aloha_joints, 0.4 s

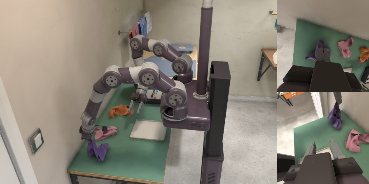R joints 15 56 16 122 -83 -56 -17, 352 -75 190, 17 80 -57, 98 -21 -1, 51. L joints 10 49 32 72 60 23 -60, 557 198 149, 29 -29 -91, 5 -95 32, 2. Torso joints 911. Base. Camera -45 1204 1040, 24 -85 -47, -97 -24 -6
[0.171, 0.855, 0.555, 1.264, 1.051, 0.399, -1.043, 0.02, 0.255, 0.982, 0.273, 2.137, -1.449, -0.974, -0.296, 0.54, 0.911, 0.000, 0.000, 0.000]

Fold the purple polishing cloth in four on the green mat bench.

[0.081, 0.479, 0.786, 1.436, 1.341, 0.162, -1.044, 0.06, 0.255, 0.981, 0.272, 2.136, -1.448, -0.973, -0.295, 0.54, 0.911, 0.000, 0.000, 0.000]
